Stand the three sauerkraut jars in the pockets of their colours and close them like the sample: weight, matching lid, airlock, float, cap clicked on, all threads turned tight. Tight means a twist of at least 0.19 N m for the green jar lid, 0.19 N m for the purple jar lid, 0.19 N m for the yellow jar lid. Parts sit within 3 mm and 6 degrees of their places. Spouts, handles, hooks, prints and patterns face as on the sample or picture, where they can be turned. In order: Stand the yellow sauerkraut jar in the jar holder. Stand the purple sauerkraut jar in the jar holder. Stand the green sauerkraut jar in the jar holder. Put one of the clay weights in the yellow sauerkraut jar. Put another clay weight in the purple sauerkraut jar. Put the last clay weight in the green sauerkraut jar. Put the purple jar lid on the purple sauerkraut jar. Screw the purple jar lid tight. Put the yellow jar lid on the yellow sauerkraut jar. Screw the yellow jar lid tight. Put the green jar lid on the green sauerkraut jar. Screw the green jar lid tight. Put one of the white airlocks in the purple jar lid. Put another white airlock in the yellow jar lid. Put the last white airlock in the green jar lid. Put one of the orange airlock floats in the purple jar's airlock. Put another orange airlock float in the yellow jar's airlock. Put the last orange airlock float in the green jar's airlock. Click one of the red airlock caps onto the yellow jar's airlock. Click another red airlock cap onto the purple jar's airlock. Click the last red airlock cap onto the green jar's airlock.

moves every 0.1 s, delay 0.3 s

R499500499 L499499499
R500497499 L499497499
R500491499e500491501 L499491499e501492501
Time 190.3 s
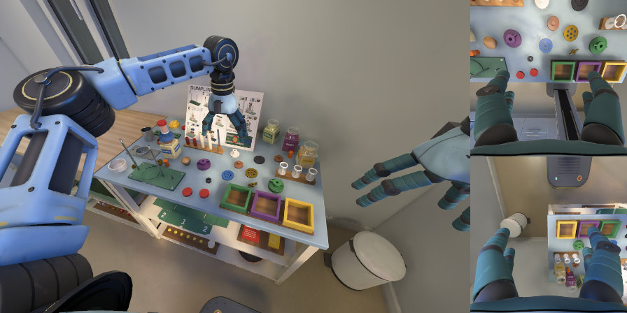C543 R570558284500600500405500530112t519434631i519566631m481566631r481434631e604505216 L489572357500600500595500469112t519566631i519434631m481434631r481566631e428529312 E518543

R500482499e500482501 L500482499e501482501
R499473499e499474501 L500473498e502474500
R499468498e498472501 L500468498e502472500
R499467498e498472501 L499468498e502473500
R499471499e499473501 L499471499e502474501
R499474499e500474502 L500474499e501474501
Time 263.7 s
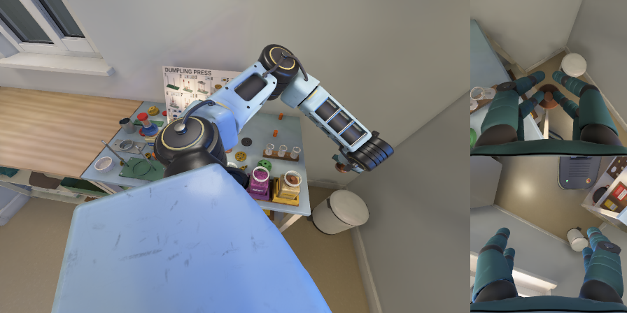C554 R596554179500600500464500593112t519434631i519566631m481566631r481434631e551522121 L603618330542579545573500431010t519513631i519487631m481486631r481514631e520546344 E569554

Lr500493498
Lm500507498
L499500500
hold
B498502502
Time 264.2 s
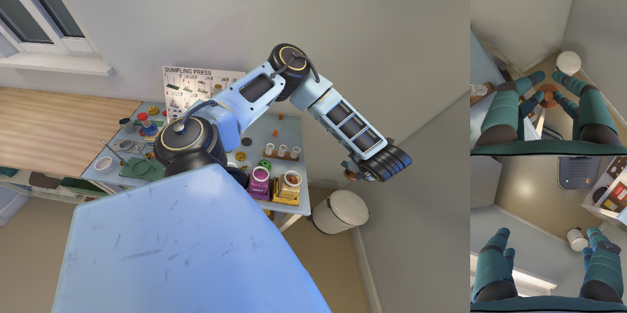C554 R596553179500600500464500593112t519434631i519566631m481566631r481434631e551522121 L606616323544579544570500429010t519513631i519487631m481486631r481514631e524544341 E569554

Lm500508498 B491507507
Lr500492498 B480515514
B469523521
Lm500508497 B460529528
Lr500492497 B454534533
B449537536
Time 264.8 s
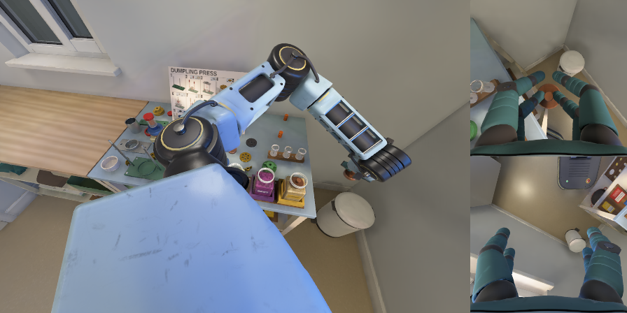C554 R594554179500600500464500593112t519434631i519566631m481566631r481434631e548522122 L604617323543579544570501429010t519513631i519487631m481486632r481514632e521544342 E569554

B447539537
Lm500508496r500492496 B447538537
B450536535
B455533532
B462528527
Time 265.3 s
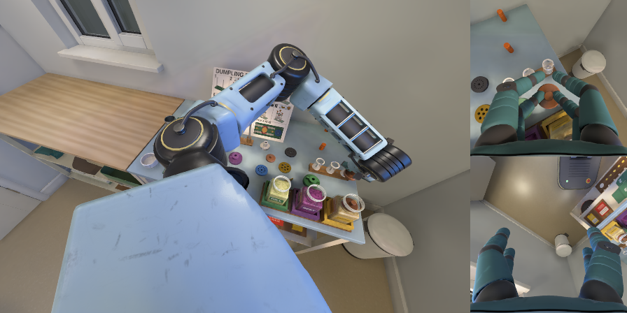C554 R595553178500600500464500593112t519434631i519566631m481566631r481434631e551522120 L606617323544579543570500429010t519513631i519487631m481486632r481514632e524544340 E569554

Lr500491497 B471522521
B481514513
B492506506
hold
hold
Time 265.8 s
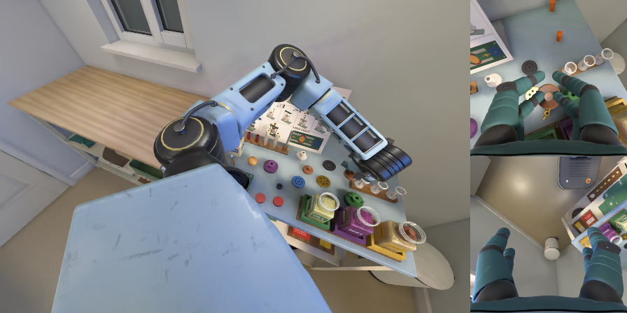C554 R596553179501600500464501593112t519434631i519566631m481566631r481434631e554522120 L607616323544579543570500429010t519513631i519487631m481486631r481514631e528544339 E569554

hold
Lm500509497
hold
hold
hold
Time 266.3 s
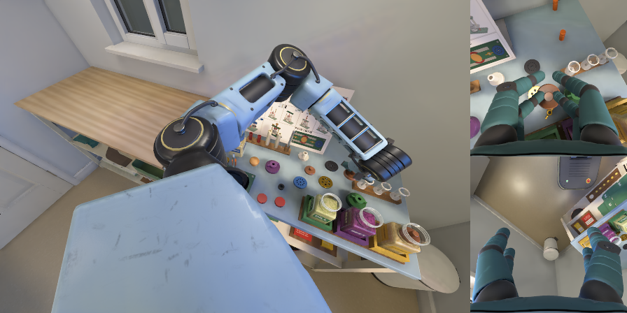C554 R596554179500600500464500593112t519434631i519566631m481566631r481434631e550522121 L605617323543579544570501429010t519513631i519487631m481486631r481514631e523544341 E569554

hold
Lr500490496
hold
hold
hold
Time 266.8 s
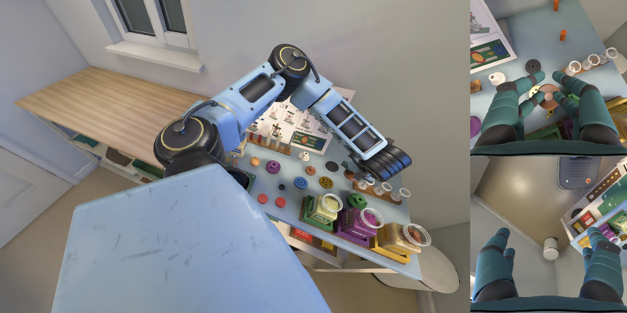C554 R596553179500600500464500593112t519434631i519566631m481566631r481434631e551522121 L606617323544579544570500429010t519513631i519487631m481486631r481514631e524544341 E569554

E489499
E464498
E430495
E397493
Lm500510496 E372491
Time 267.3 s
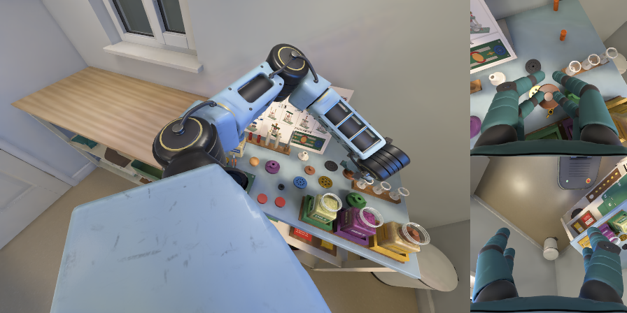C554 R597553181500600500462500593112t519434631i519566631m481566631r481434631e553522122 L604617325543579544572500430010t519513631i519487631m481486631r481514631e522544341 E568554

E360490
E362490
E378492
E408494
E445496
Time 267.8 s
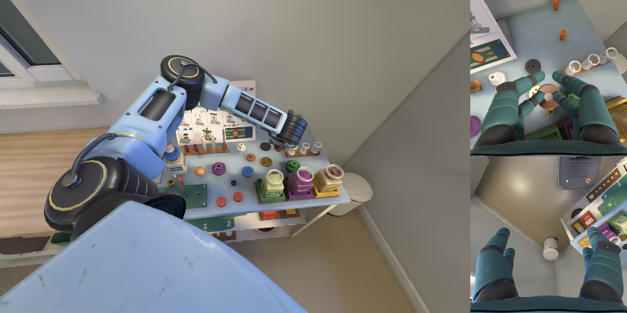C551 R607554250500600500414500551112t519434631i519566631m481566631r481434631e608523177 L525617369507579561599500488010t519513631i519487631m481486631r481514631e450545332 E531551

hold
hold
hold
hold
hold
